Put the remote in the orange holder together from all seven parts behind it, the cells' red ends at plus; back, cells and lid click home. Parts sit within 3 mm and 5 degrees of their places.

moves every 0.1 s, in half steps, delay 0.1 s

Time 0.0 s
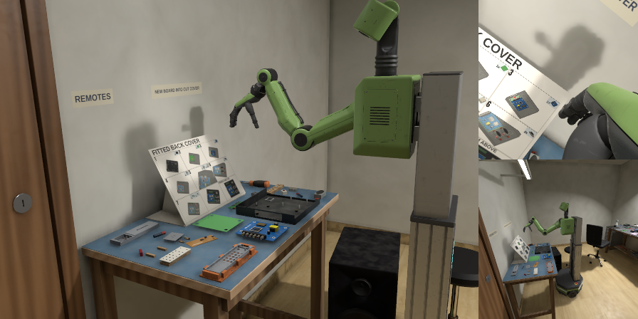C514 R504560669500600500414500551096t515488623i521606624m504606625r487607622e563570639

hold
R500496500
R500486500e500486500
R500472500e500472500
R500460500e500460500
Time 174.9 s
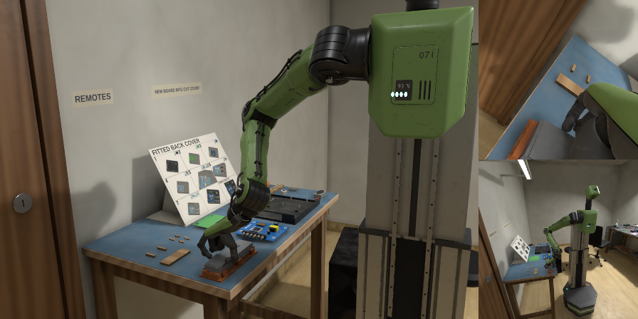C514 R482628499501600500415501552027t516518607i516576608m506545562r490543556e514536545

hold
R500502500
R500504500
R500504500
R500506500e498506501
R500508500
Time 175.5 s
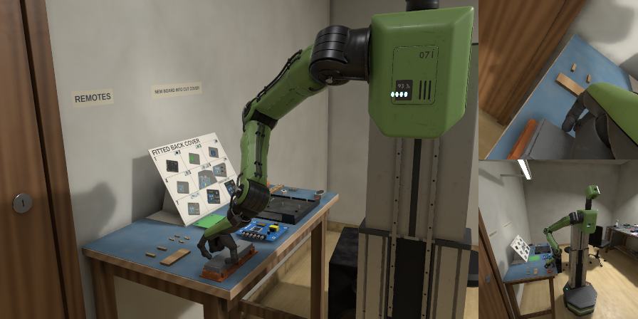C514 R482629500501600500415501552027t516518607i516576608m506545562r490543556e514537545

R500510500
R500512500e504510500
R500514500e503514501
R498518501e505516501
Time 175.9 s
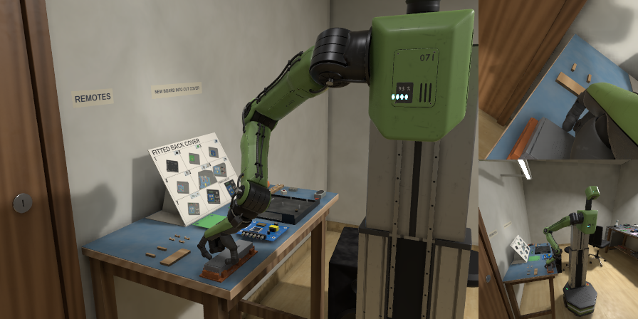C514 R482630499500600500415500552027t516519606i516577607m506545562r490543556e513538545

R498520501e509516499
R497502499500500500500t501509499i502488498e500500500
R496500500t501505500i501490500m500500501r500499501
Rt501503500i501493500m500499503r500499502
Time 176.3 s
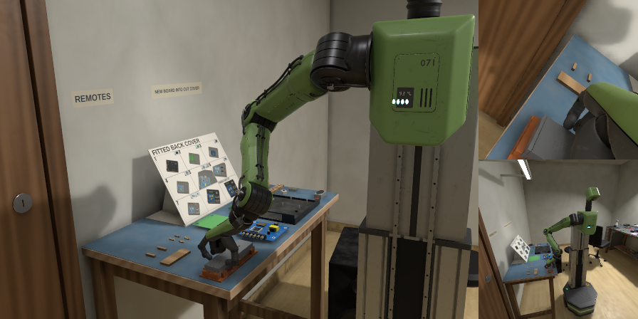C514 R483630499500600500415500552026t516520606i516577606m506545562r490543556e513538545

Ri501495500m500499504r500498503
hold
R499500498t500505499m500500503r500499502
Rr500500502
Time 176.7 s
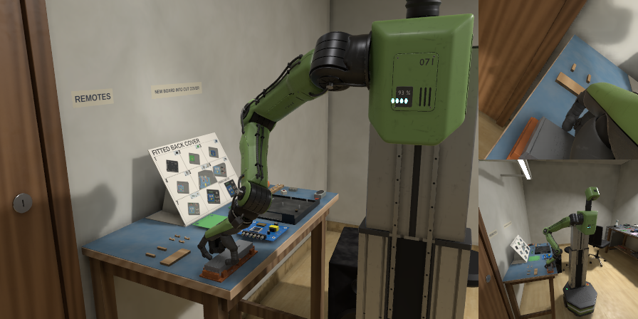C514 R482630499500600500415500552026t516519607i517576607m506544566r490541558e513538545

hold
Rt500507498i500494498
hold
R500500500t501508498i501493498m500500499r500500499
hold
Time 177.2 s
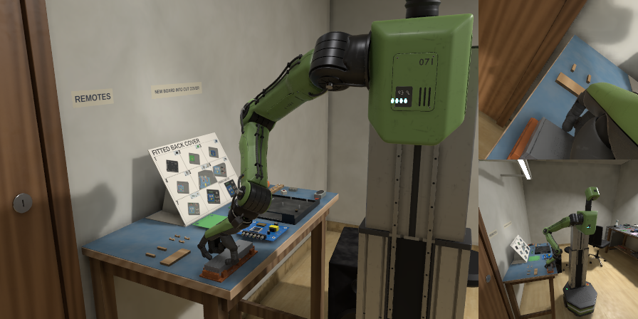C514 R482629499500600500415500552026t516519607i516576607m506544568r490542560e513538545

Rt501509498i501491498m500500498r500500498
hold
Rt501507498i501493498
Rt500502500i500498500m500500501r500500501
Rt500499500i500501500
Rt499497500i500503500
Rt499496502i499504502
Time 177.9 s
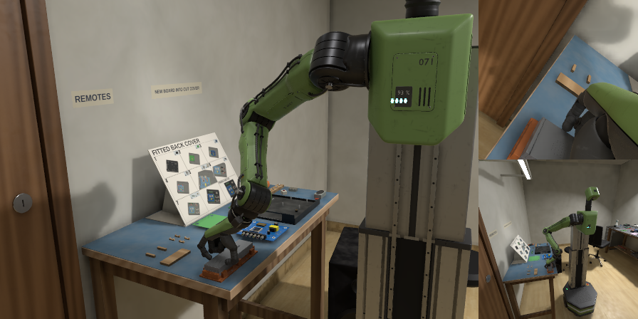C514 R482629499500600500414500552027t516518607i516576608m506544567r490542559e513537545

Rt499495505i499505505m500500501r500500501
Rm500499504r500499503
Rm500499505r500499505
Rt500499500m500500505
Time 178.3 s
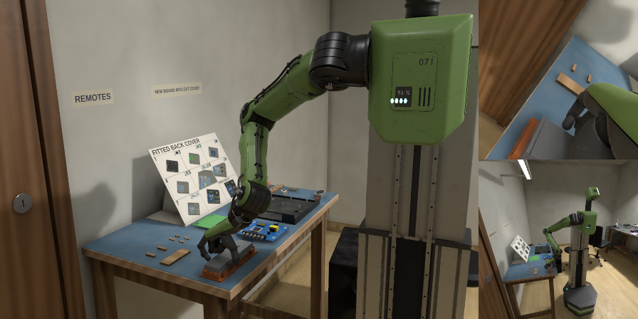C514 R482629499500600500414500552035t515513612i515582612m506544570r490541561e513537545

Rm500500503r500500503
Rm500500502r500500502
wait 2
R500498500
R500488500e500490500
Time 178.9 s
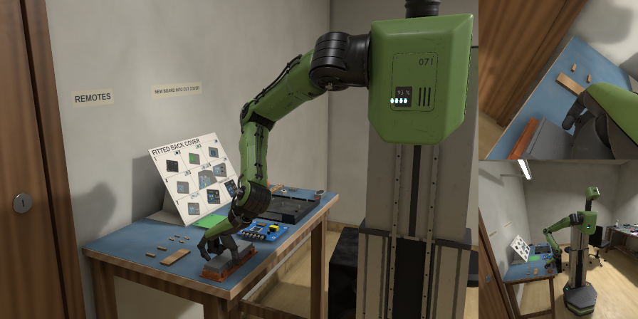C514 R482629499500600500415500552035t515512611i515582613m506543574r490540566e513537545

R500472500e500472500
R500454500e497458499
R500444500e493446500
R499442498e493444500
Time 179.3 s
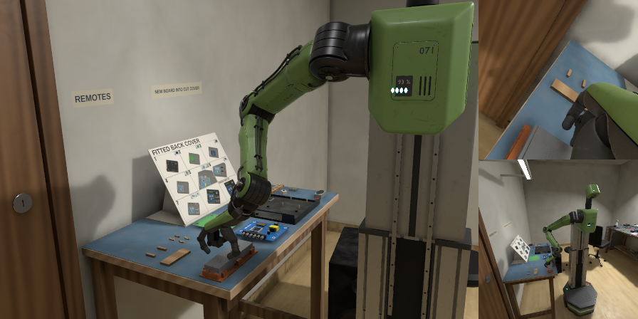C514 R482623499499600500414499552035t515512611i515582613m506543574r490540566e513532545

R500446500e496448500
R498452501e500454500
R498460501e504460500
R500472500e509474499
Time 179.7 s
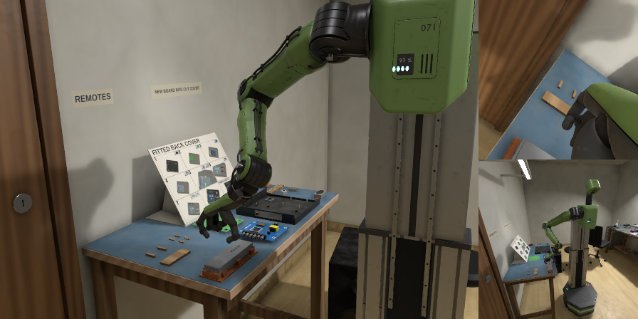C514 R482611499499600500414499552035t515512611i515582613m506543574r490540566e512519545

hold
hold
hold
hold
